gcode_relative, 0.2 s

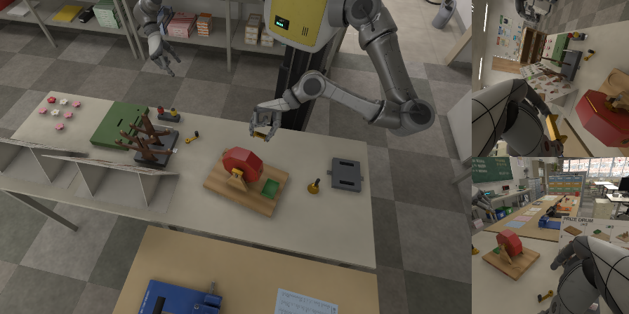R 474 -341 328, -24 52 -82, 91 42 0, 51, tips 11 5 134, 16 97 135, 7 47 80, -11 43 71. L 570 152 334, 58 13 -81, -21 98 0, 23, tips 14 -24 134, 17 -78 135, 7 -48 68, -11 -46 60. Camera 1058 410 1039, -44 -32 -84, -60 80 0

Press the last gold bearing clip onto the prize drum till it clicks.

T1 G91 G1 X-0.2 Y-0.5 Z-0.1 A0.0 B0.0 C0.0 S50.6
T2 G91 G1 X-10.7 Y-31.2 Z-46.0 A0.2 B0.1 C-0.6 S7.7
